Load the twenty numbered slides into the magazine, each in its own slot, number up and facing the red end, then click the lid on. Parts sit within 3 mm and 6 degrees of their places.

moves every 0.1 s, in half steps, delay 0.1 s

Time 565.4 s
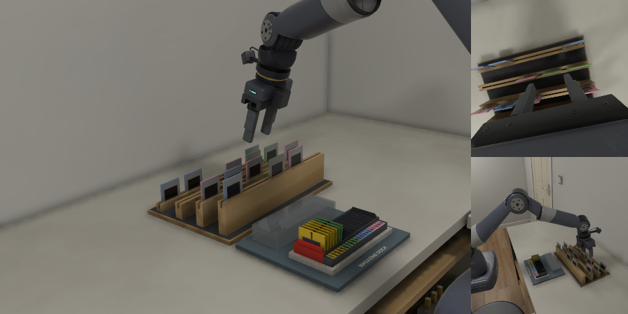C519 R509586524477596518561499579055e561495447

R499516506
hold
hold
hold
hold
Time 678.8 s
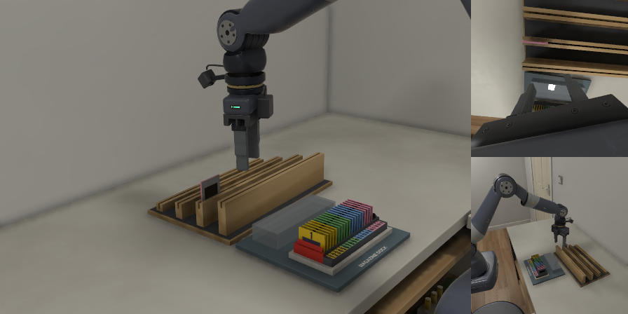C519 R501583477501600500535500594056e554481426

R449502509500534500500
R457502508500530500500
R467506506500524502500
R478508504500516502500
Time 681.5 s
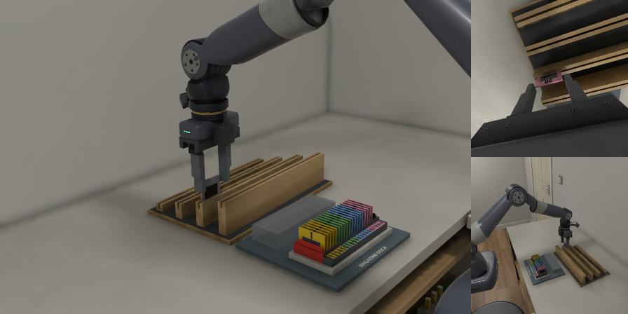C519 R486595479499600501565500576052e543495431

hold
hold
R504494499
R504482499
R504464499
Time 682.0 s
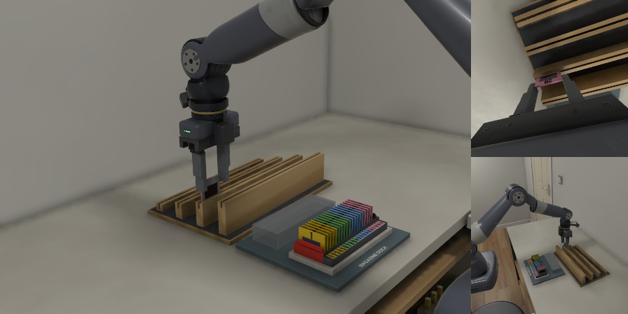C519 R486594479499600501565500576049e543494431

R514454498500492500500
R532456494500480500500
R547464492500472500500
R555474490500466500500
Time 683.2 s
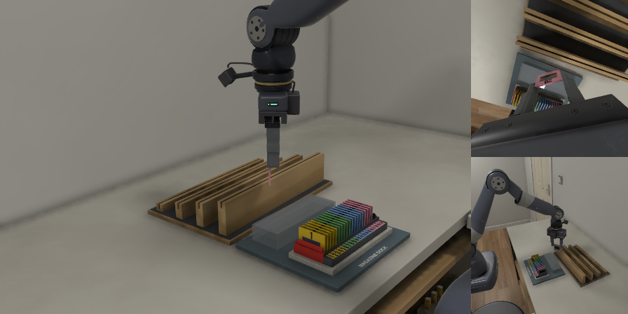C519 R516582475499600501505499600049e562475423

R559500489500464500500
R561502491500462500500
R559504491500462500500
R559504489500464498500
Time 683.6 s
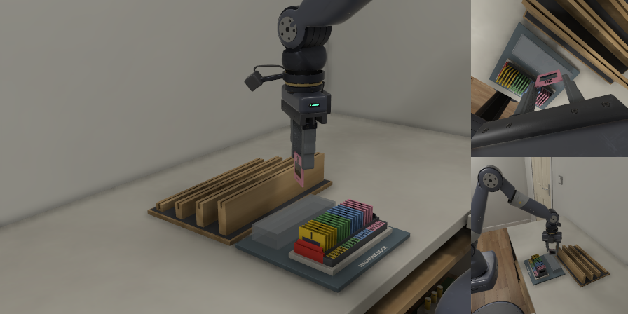C519 R528583473499600501477499597049e568471421

R559504489500464498500
R559506491500464500500
R559510491500464500500
R559510489500462500500
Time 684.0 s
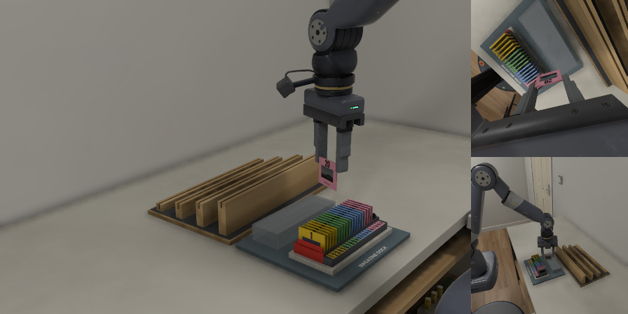C519 R541584471500600500452499587049e574468420

R555510490500464500500
R549512491500470498500
R537512493500478498500
R526512495500484500500
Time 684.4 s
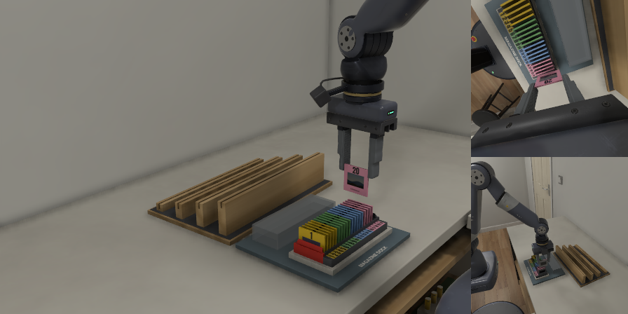C519 R552587469500600500432500573049e579466419

R516510497500490500500
hold
hold
hold
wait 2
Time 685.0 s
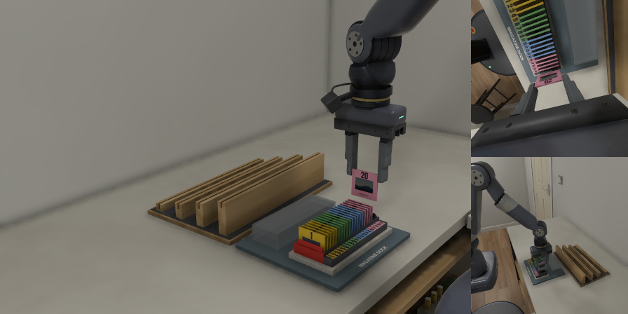C519 R555589469500600500427500569049e580466419

R500500500
hold
R500500500
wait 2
R500514500
R498530500
R498536500
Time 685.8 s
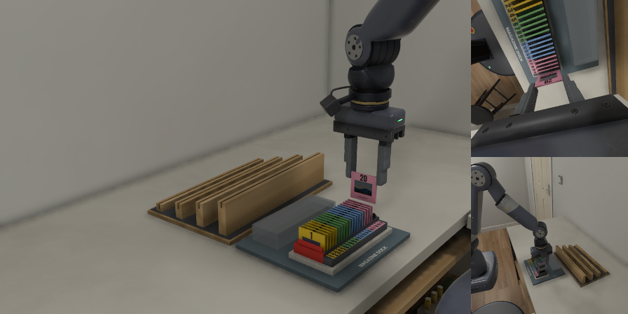C519 R554591469500600500427500569049e579467420

R500538500
R502536500
R502532500
R500530500
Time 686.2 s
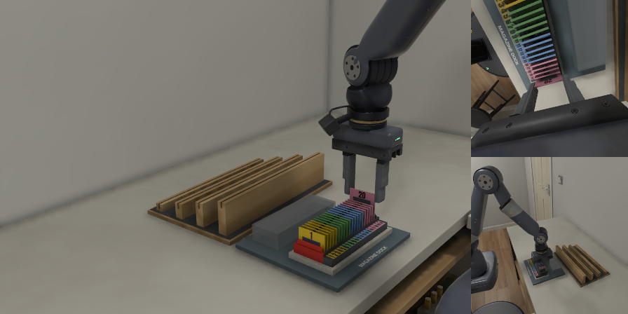C519 R554598469500600500427500569049e576470426

R500524500
R500514500
hold
hold
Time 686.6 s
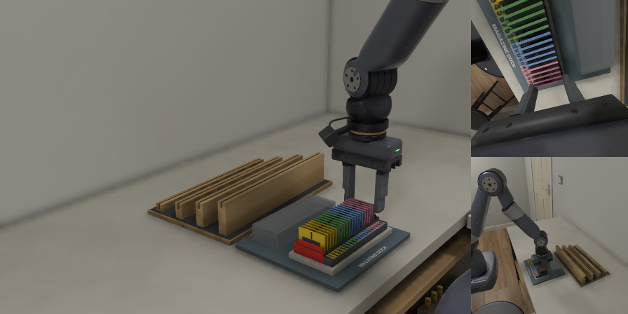C519 R554603469500600500427500569049e575473429

R500504500500500502510
R500504500500500502507
hold
hold
R502488498
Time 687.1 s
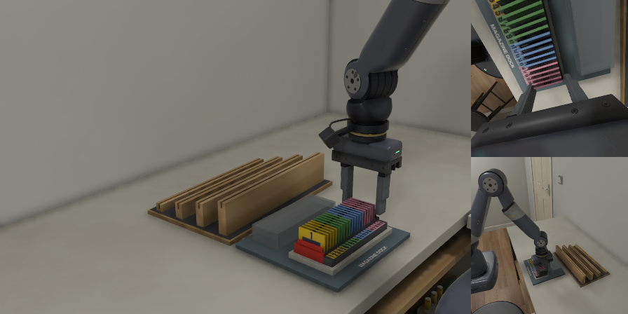C519 R554604469499600500427499569056e575473429

R502472500
R495456505
R484444513
R464444527500500498492
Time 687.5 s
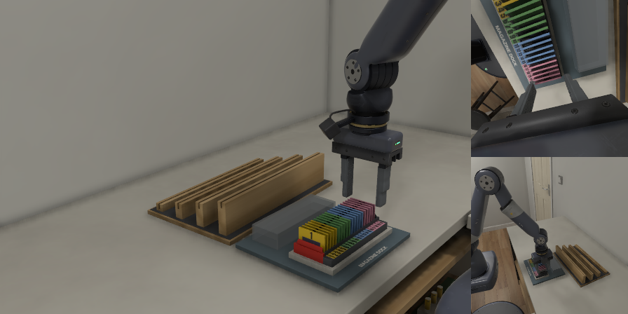C519 R554599469499600500427499569056e576470426

R443454543500498498500
R428466553500496500489
R423476558500496500500
R421486559500496500493
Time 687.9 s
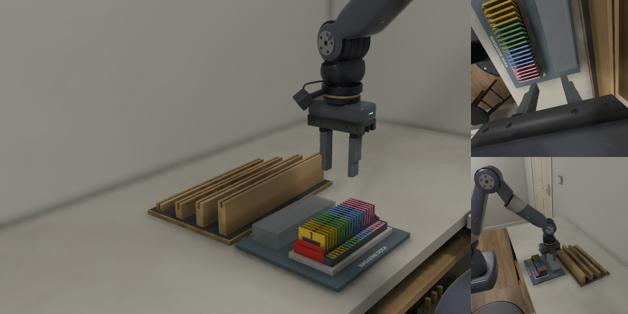C519 R542588478500600500426500568041e573471425

R421494559
R425500556500498502500
R436504550500496502500
R452510537
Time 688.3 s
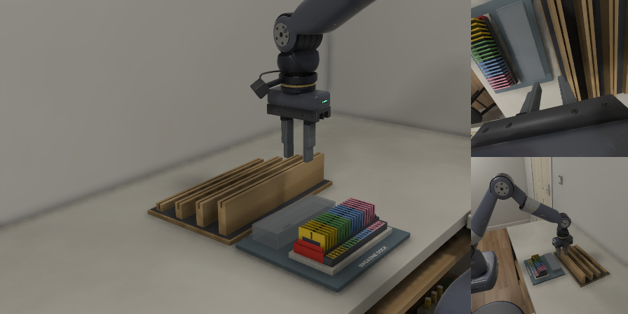C519 R525587491500600500425500566034e564480433

R470514524
R484510511
R494504503
hold
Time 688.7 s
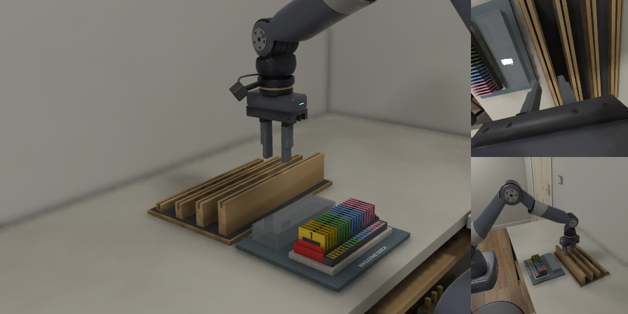C519 R518589497500600500424500565034e559487438

hold
R502498500
hold
R502500500
R504516497500498500500
R504532497
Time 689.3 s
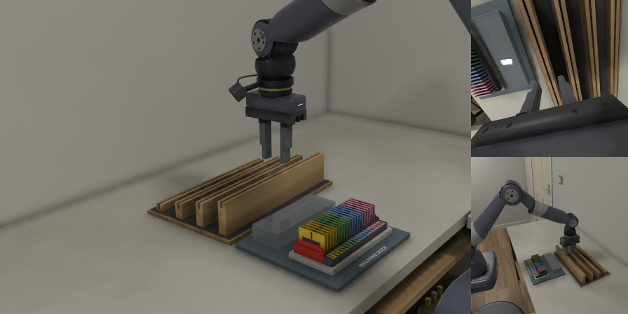C519 R517590497500600500424500565034e559487438

R502540500
R502538500
R502526500
R502512498
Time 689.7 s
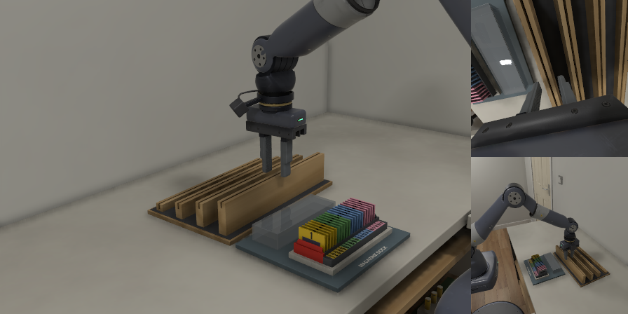C519 R517597497500600500423500564034e558490440

hold
hold
R502498500500500500487
hold
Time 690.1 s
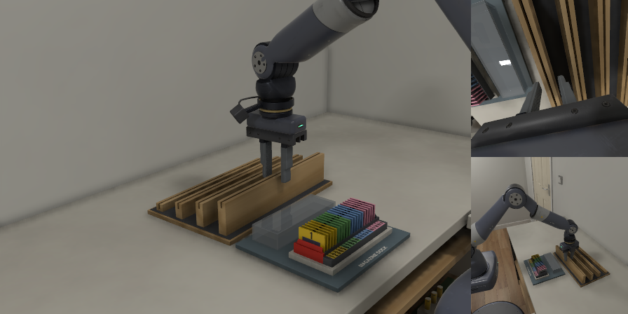C519 R517599497500600500423500564034e557491441

hold
hold
R500498500
R493498505
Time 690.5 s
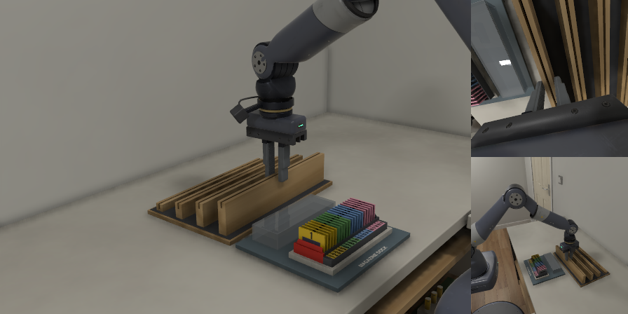C519 R517599497500600500423500564021e557491441

R486498513
R476498525
R467498532
R460498538
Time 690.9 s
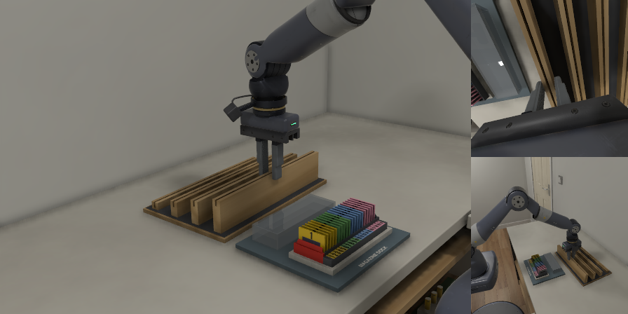C519 R514599500500600500423501564021e556494442

R456498540
R455500543
R455500543
R462500537
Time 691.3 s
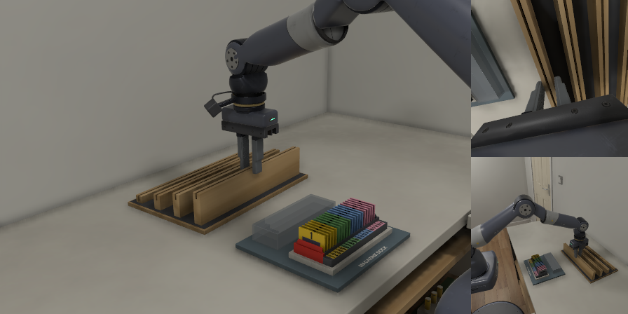C519 R505599508500600500423501564021e551505447

R467498532
R476498525
R484498515
R493500507
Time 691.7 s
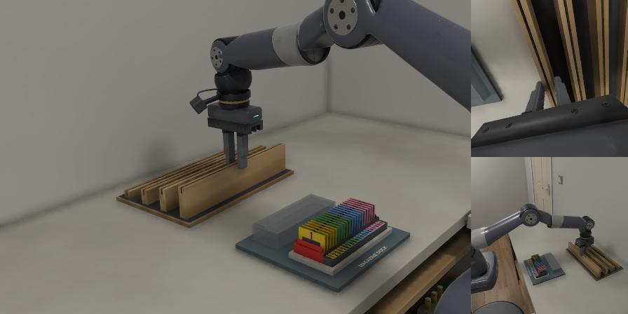C519 R497599516500600500423501564021e547517451

hold
hold
hold
R502498500500500502512
hold
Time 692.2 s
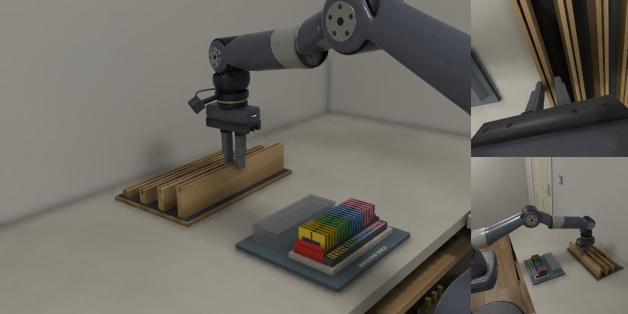C519 R497599516500600500423500564022e546519451

hold
hold
R502490498
R502476498
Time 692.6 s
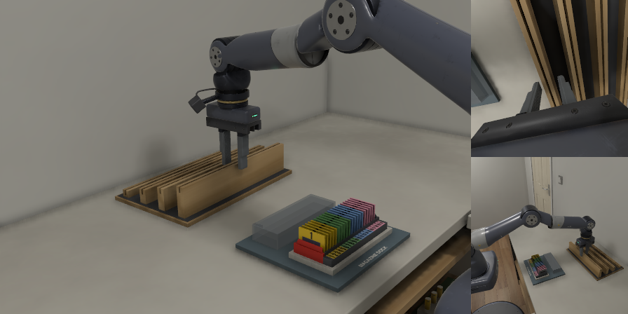C519 R497599516500600500423500564034e547519451

R506460491500500500509
R515448479
R526452461500502500515
R540472438
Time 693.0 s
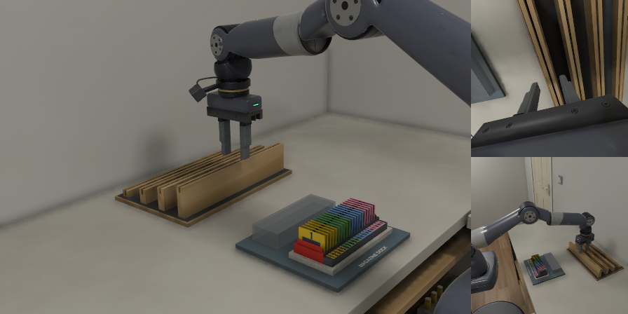C519 R498592514499600500423500564043e548512449

R549490422500504500508
R552500418
R553510419500502498508
R553516419500502498500
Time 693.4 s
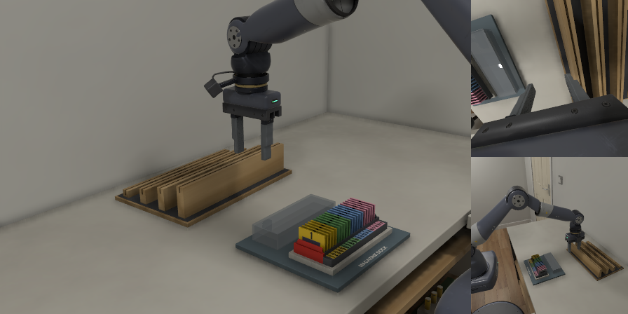C519 R506588501499600500425499566059e554492439

R551520420500504500507
R551524422
R548526428498502500500
R540526438498502498500
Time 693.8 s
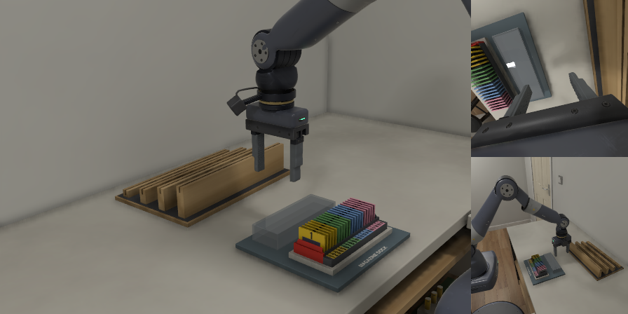C519 R518593482499600501426499568074e560481431

R528524454500502498500
R519522470
R513516483
R507506493
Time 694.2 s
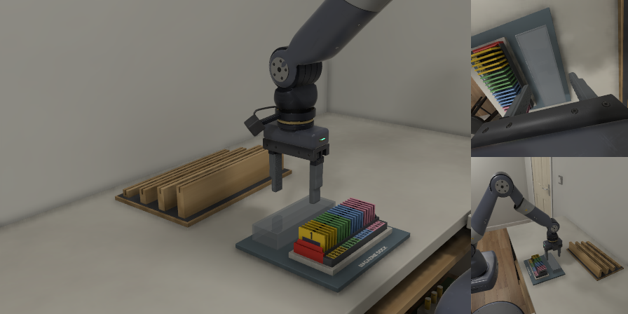C519 R524599472500600501427500569074e561478428

hold
hold
R502516502
R504534501498502502500
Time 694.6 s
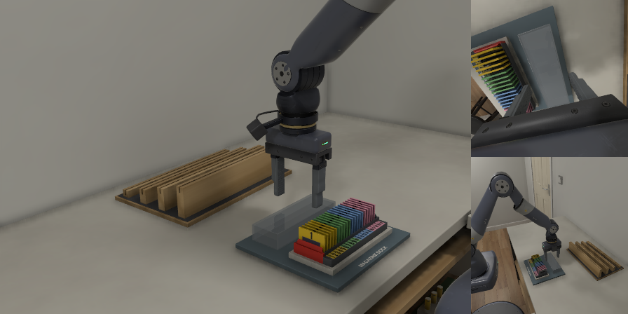C519 R525600471500600500427500569074e561478428

R504542501
R502538500
R502526500
R502512500
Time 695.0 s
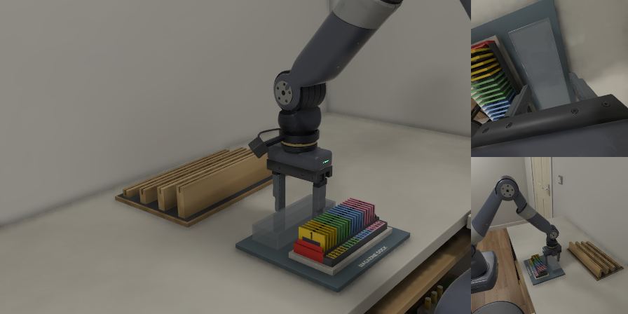C519 R525609471499600499428500569074e558482432

R502504500
hold
hold
R502498498500500500473
hold
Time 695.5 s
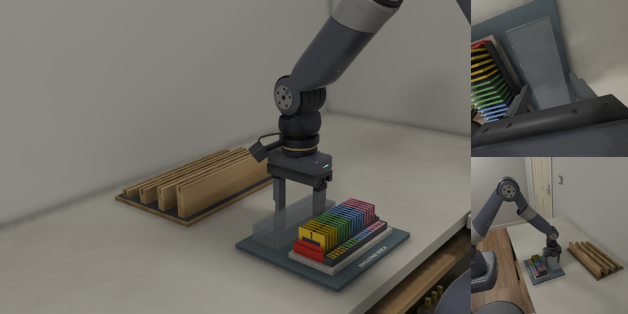C519 R525610471499600500428500569074e558483433

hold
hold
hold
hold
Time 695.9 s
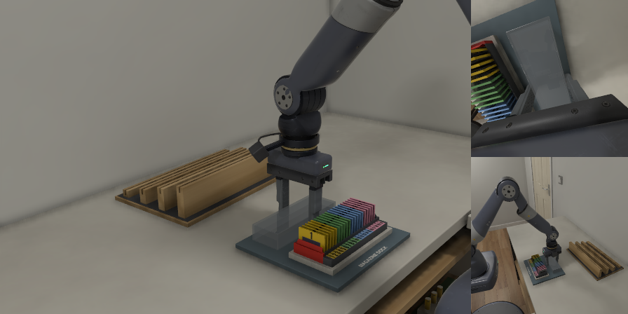C519 R525610471499600500428500569057e558483432

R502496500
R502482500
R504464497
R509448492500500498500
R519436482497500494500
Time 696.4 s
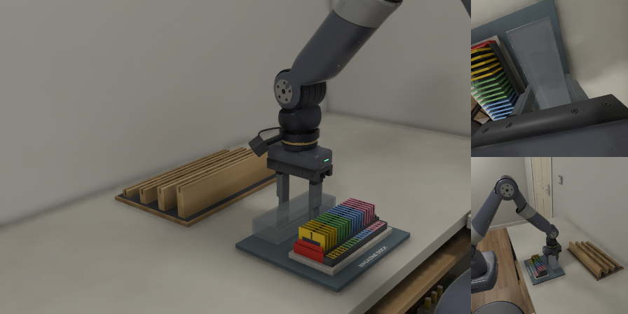C519 R525606471499600500428500569057e559481431

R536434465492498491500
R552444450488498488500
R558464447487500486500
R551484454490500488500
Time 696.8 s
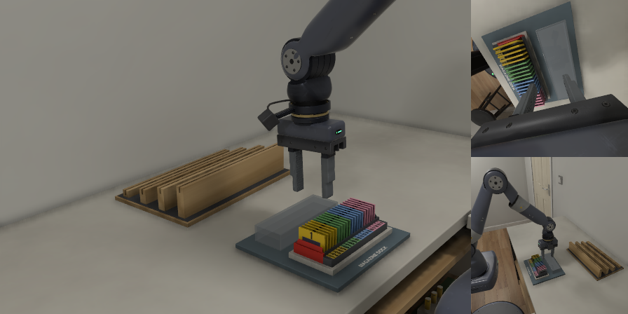C519 R532593464505600495427507568047e566473423

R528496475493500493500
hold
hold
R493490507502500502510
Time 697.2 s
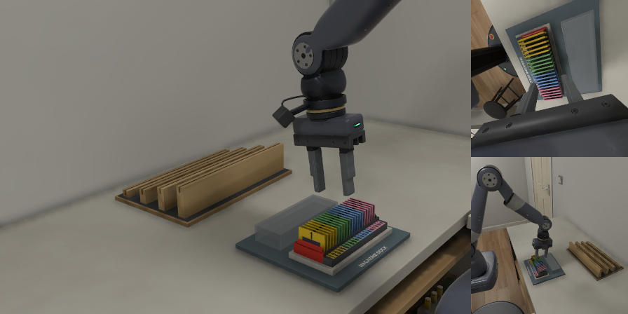C519 R539591458511599490428515568047e568470420

R483486517505500505519
R469500532508500509500
R459520542510500510518
R457534542510500510500
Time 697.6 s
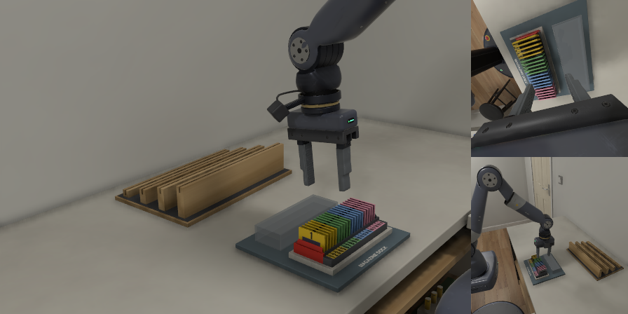C519 R536590461508599492428511568061e568471421

R462540537510500510500
R476536525507500507500
R488526512
R497512505502500502500
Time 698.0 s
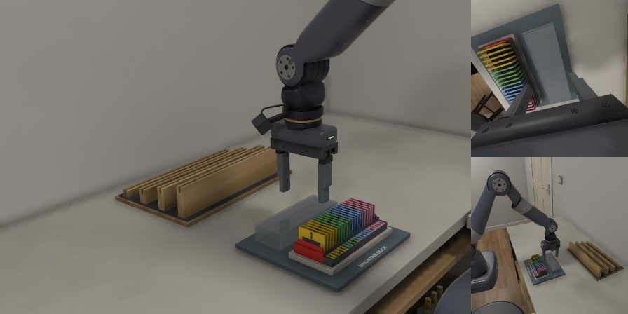C519 R527598470501600499427501569074e562476427

R500504500
hold
hold
hold
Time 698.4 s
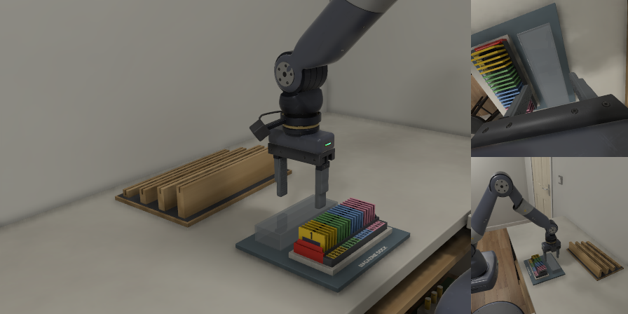C519 R526600471500600500427500569074e561478428

hold
R504514499500500502500
R504532501
R502542502
R500540500
R502526498
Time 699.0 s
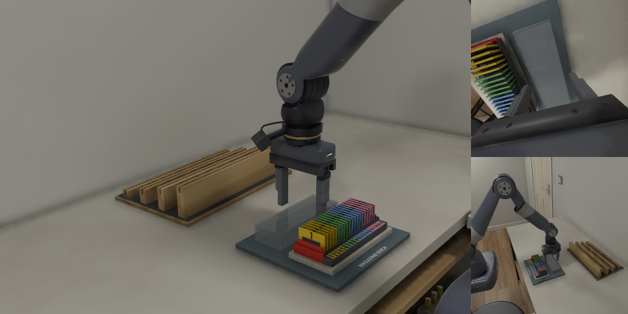C519 R526606471500600500427500569074e560480430

R502510500
hold
R502500500
R502500500498500500473
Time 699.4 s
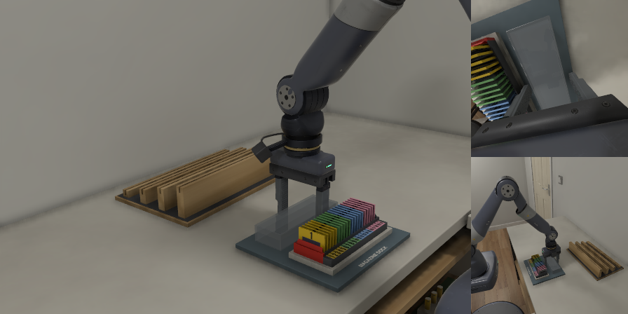C519 R526610471500600500427500569074e558483432

hold
hold
hold
hold
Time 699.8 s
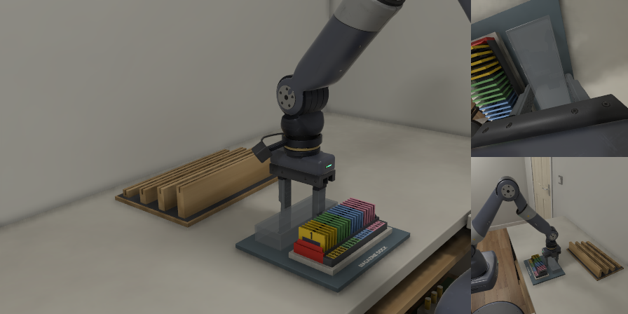C519 R526610471500600499427500569057e558483432

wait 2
R502496498
R502492498
R502480500
R504466497
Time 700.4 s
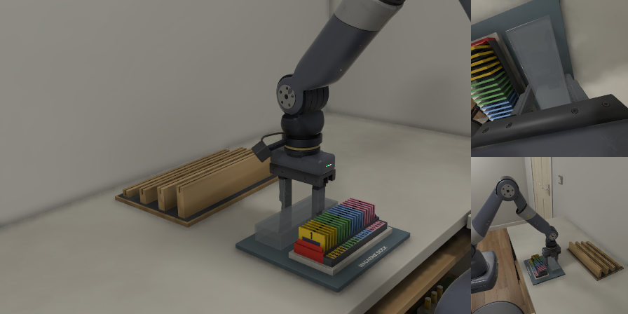C519 R527610471500600499427500569057e558482432

R509450492500500498500
R517438483497500496500
R533436468492500491500
R548442453488500488500
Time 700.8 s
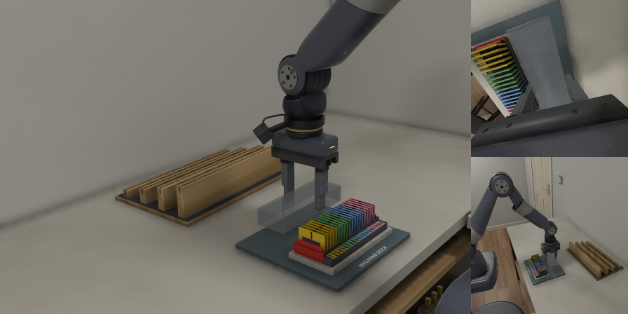C519 R528600469501600499427501569057e563477427

R552462448487500486500
R550484452488500488500
R536504465490500492500
R521512480495500495500
